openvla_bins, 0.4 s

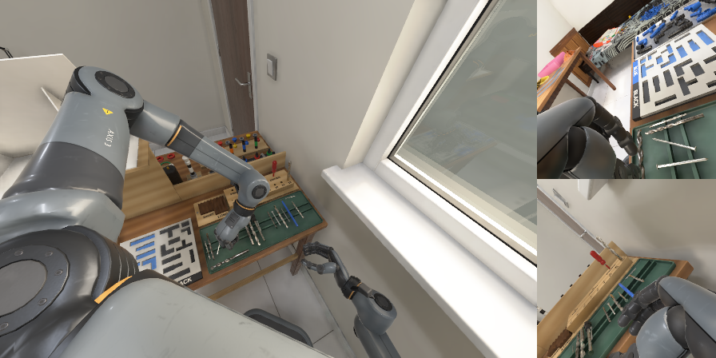R 126 252 593, -95 -8 30, 29 -60 75, 30, tips 17 23 123, 26 70 125, 6 70 124, -15 70 121. L -126 199 596, -2 69 73, 67 -53 52, 2, tips 17 -33 123, 25 -59 125, 6 -44 74, -13 -40 67. Base. Head 20 48. Camera 667, 0 -67 -74

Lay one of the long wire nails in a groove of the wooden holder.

128 128 128 128 128 128 82 128 128 128 128 128 128 128 128 128 128 128 128 114 140 155 128 134 145 6 128 128 128 128 128 128 128 128 128 128 128 128 128 128 128 128 128
